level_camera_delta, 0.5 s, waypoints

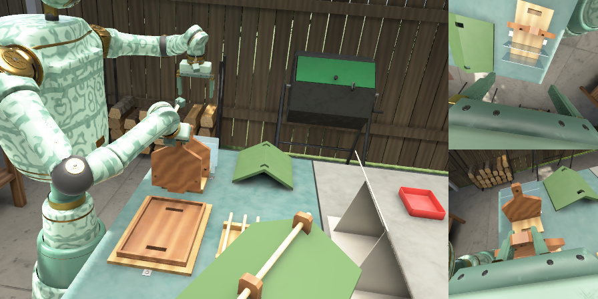R -120 511 1119, 11 65 75, 99 0 -14, 32. L -82 428 1382, 2 99 14, -99 0 14, 110. Base. Camera 1608, 3 43 90, 100 -6 0

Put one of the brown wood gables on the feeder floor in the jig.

R477499302500500500490 L500500500500500500500 B500500500
